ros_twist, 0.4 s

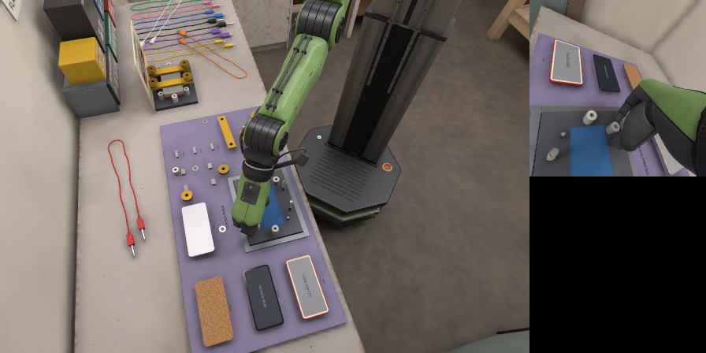R 721 -75 42, 0 0 -100, 99 17 0, 12, tips 15 28 125, 15 66 125, 6 43 73, -10 40 66. Base. Camera 953 80 728, -44 -25 -86, -50 87 1

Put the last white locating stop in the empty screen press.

twist: {linear: {x: 0.001, y: -0.001, z: 0.046}, angular: {x: 0.00, y: 0.00, z: 0.00}}
gripper: {position: 0.012}
thumb: {thumb_x: 0.000, thumb_y: 0.000, thumb_z: 0.000}
index: {index_x: 0.000, index_y: 0.000, index_z: 0.000}
middle: {middle_x: 0.000, middle_y: 0.000, middle_z: 0.000}
ring: {ring_x: 0.000, ring_y: 0.000, ring_z: 0.000}
cmd_vel: {linear: {x: 0.000, y: 0.000}, angular: {z: 0.000}}
